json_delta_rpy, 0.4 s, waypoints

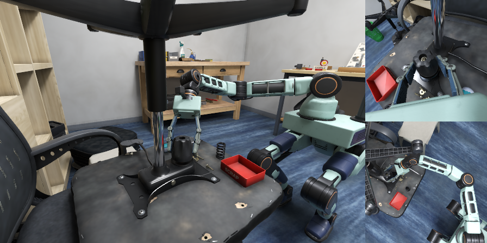R 707 -49 625, 44 58 -68, 80 -60 1, 67. Base. Camera 942 390 886, -45 -83 -33, -88 47 0

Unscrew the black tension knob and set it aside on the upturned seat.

{"arm": {"position": {"x": 0.9, "y": 3.2, "z": -1.0}, "rotation": {"roll": -0.4, "pitch": -0.3, "yaw": 5.8}, "grip": 0.59}, "base": {"forward": -0.2, "left": 0.1, "turn_left": 0.0}}
